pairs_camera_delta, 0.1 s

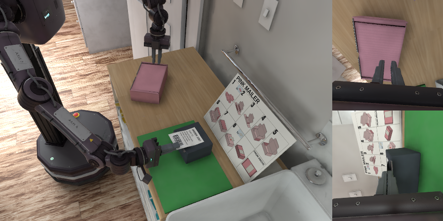R 35 130 948, 91 -21 36, -12 70 70, 0. L -45 -232 1212, -6 78 62, 98 16 -10, 14. Base. Camera 885, 0 -67 -74

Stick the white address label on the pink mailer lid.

R: position x=-2 y=-24 z=-28 rotation rx=-0.1 ry=-0.1 rz=+0.0 grip=-1 | L: position x=+0 y=-1 z=+0 | base forward=+0 left=+0 turn_left=+0.0
